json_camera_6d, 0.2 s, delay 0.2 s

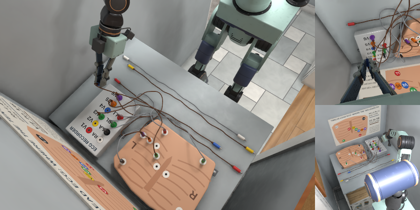R -198 -88 760, -30 71 63, 81 54 -22, 10. Base. Camera 828, -5 -39 -92
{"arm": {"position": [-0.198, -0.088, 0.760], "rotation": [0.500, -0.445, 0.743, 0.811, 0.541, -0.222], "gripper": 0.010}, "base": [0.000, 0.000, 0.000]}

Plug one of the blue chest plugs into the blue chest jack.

{"arm": {"position": [-0.184, -0.117, 0.767], "rotation": [0.341, -0.680, 0.650, 0.901, 0.434, -0.018], "gripper": 0.000}, "base": [0.000, 0.000, 0.000]}
